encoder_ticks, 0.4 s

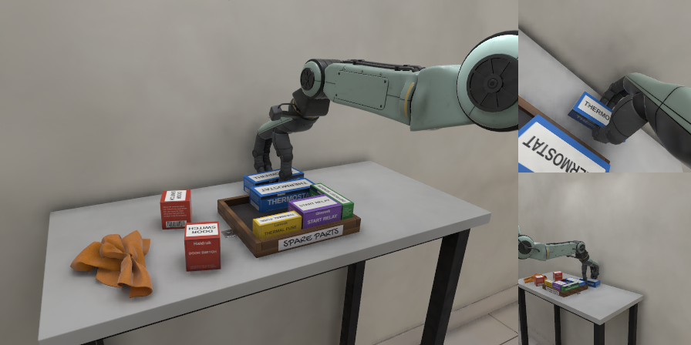R joints 18 24 67 2 -53 -4, 726 -177 37, 3 -1 -100, 97 -25 3, 52, tips 19 20 149, 31 91 150, 9 91 150, -13 48 79. Torso joints 786. Camera 186 427 339, 65 -67 -35, -71 -70 1
2247,2320,2812,2073,1450,2008,52,19,20,149,31,91,150,9,91,150,-13,48,79,786

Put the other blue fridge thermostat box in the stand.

2249,2321,2812,2078,1448,1999,35,19,25,148,30,87,149,8,86,149,-13,48,78,786
